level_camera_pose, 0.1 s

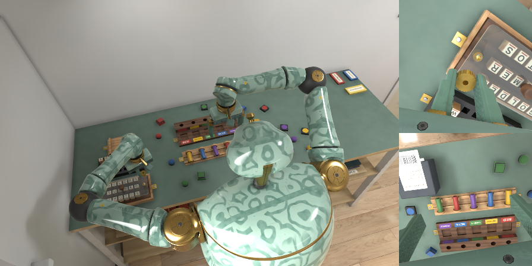R 50 821 685, 1 100 0, -94 0 -34, 110. L -316 1029 628, 0 100 0, -84 0 -55, 23. Base. Camera 1140, -5 77 63, 100 6 0
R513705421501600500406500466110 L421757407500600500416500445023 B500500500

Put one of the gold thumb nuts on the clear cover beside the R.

R513705421500600500406500466110 L421757407499600500416499445015 B502509511
